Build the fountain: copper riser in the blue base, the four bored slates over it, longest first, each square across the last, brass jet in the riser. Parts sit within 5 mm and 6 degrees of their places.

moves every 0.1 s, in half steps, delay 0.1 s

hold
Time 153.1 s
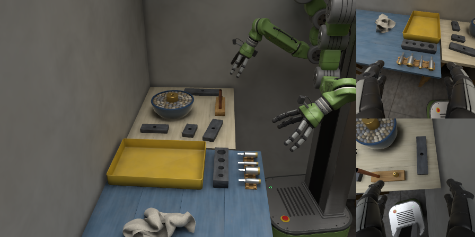C530 R570671672453588505516502599126t518426647i518574647m482574647r482426647e668649661 L591671511424564498496499600126t518574647i518426647m482426647r482574647e653651585

hold
Re494510500 Le500498500
Re492518501 Le500496500
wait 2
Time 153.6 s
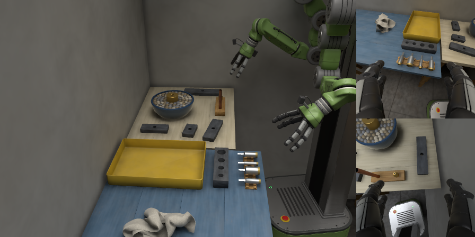C530 R570671672453588505516502599126t518426647i518574647m482574647r482426647e667651661 L591671511424565498496499600126t518574647i518426647m482426647r482574647e653650585

hold
hold
B501504500
B503513500
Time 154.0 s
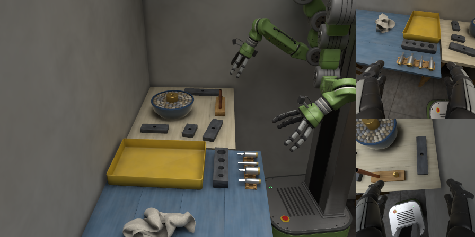C530 R570671672453588505516502599126t518426647i518574647m482574647r482426647e667651661 L591671511424565498496499600126t518574647i518426647m482426647r482574647e653650585

B506524500
B509535499
B511544499
L499504490 B513552499
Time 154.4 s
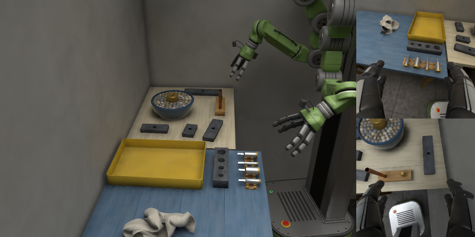C530 R568671661453588505516503599126t518426647i518574647m482574647r482426647e666651652 L589671500424564497496499600126t518574647i518426647m482426647r482574647e652650576

B514556500
B514558499
B514557499
B514554499
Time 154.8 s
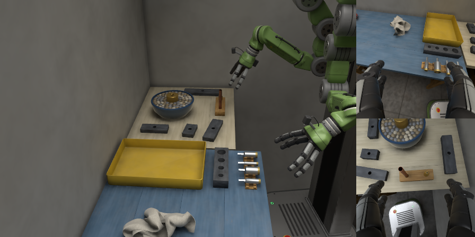C530 R564671635453588506516502599126t518426647i518574647m482574647r482426647e662651628 L585671474424565498496499600126t518574647i518426647m482426647r482574647e648650552

B512548500
B510540500
R502500506 B508531500
B505521499
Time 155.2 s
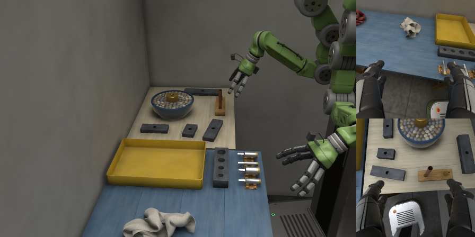C530 R560671615453588506516502599126t518426647i518574647m482574647r482426647e658651606 L581672454424565498496498600126t518574647i518426647m482426647r482574647e644650530

hold
hold
hold
hold
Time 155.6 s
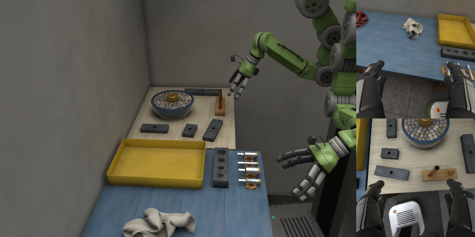C530 R560671612453588506516502599126t518426647i518574647m482574647r482426647e657651600 L580671451424565498496499600126t518574647i518426647m482426647r482574647e643650525

hold
hold
hold
hold
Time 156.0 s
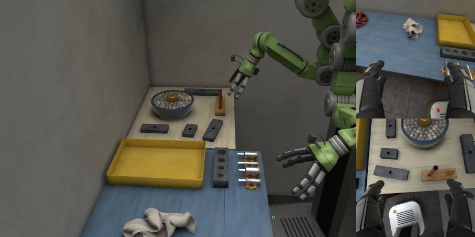C530 R560671612453588506516502599126t518426647i518574647m482574647r482426647e657651601 L580671451424565498496499600126t518574647i518426647m482426647r482574647e643650525

hold
hold
R496498512503494497500t500505500i500495500m500495500r500505500
R489494518508488493500t500510500i500490500m500490500r500510500
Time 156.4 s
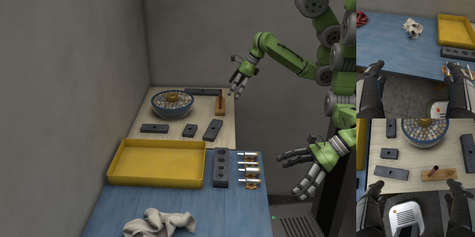C530 R560671613453588506516502599126t518426647i518574647m482574647r482426647e657651601 L580671451424564498496499600126t518574647i518426647m482426647r482574647e643650525

R487492519513484489500t500511500i500489500m500489500r500511500
R489494516515480487500t500510500i500489500m500489500r500511500
R490496514515476487500t500507500i500489500m500489500r500511500
R490494514515476487500t500506500i500489500m500489500r500511500
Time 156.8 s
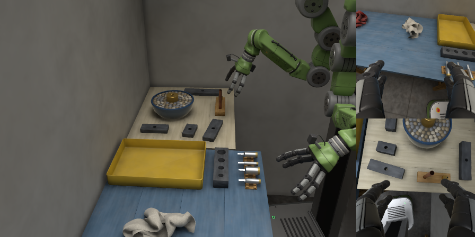C530 R558670617460591508502492600104t518440647i518560647m482560647r482440647e649652601 L580671451424565498496499600126t518574647i518426647m482426647r482574647e643650525

R492496513514478485500t500505500i500489500m500489500r500511500
R492496513514478485500t500506500i500489500m500489500r500511500
R493496511515476487500t500507500i500489500m500489500r500511500
R491496511515476487500t500508500i500489500m500489500r500511500
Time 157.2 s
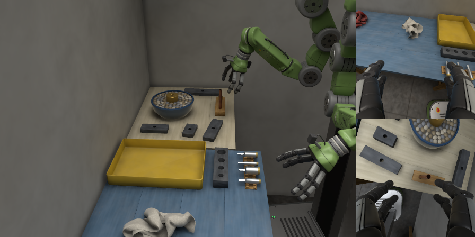C530 R556669620468594512483482597083t518447647i518546647m482546647r482454647e641652603 L580671451424564498496499600126t518574647i518426647m482426647r482574647e643650525

R492496513515476487500t500509500i500489500m500489500r500511500
R494496513515476487500t500509500i500488500m500488500r500512500
R494496513513476487500t500509500i500488500m500488500r500512500
R494498513512476485500t500509500i500489500m500489500r500511500e478486503 Le500502500
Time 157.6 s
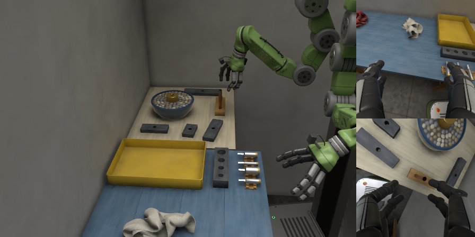C530 R554669622475595517463475589059t518458647i518533647m482533647r482467647e634651604 L580671451424565498496499600126t518574647i518426647m482426647r482574647e643650525

R492498513512476485500t500512500i500494500m500494500r500506500e480482502 Le500504500
R491498511512476485500t500512499i500496499m500496499r500504499e480482502 Le500504500
R493498511511476484500t500503499i500495499m500495499r500505499
R493498511509476482500t500509497i500483495m500483495r500517495
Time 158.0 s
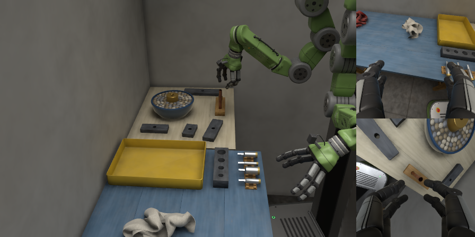C530 R552669625484596522442473577036t518472646i518524646m482524646r482476646e628647604 L580671451424564498496499600126t518574647i518426647m482426647r482574647e643651525

R492500513507476483500t500504500i500500501m500500501r500500501
R492500513507476483500t500508499i500492498m500492498r500508498
R492498513506476481500t500500502i500508502m500508502r500492502
R494500513504476482500t500499501r500494501
